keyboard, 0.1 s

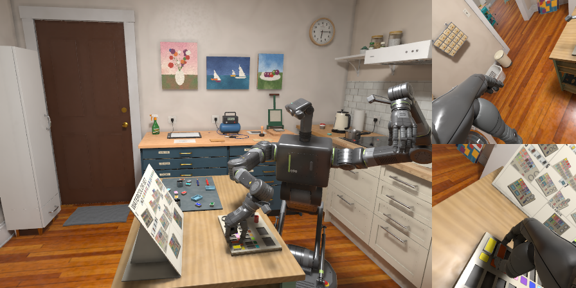R 77 601 888, 0 100 -2, -98 0 -18, 14, tips 15 27 124, 15 67 125, 7 45 63, -10 43 56, -22 42 51. L 677 235 955, 0 100 0, 39 0 92, 96, tips 15 12 123, 21 -106 124, 4 -106 125, -13 -107 122, -28 -104 102. Base. Camera 632, 0 23 97, 100 0 0

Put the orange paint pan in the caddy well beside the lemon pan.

R> x14 thumb 0 -3 1 index 0 4 0
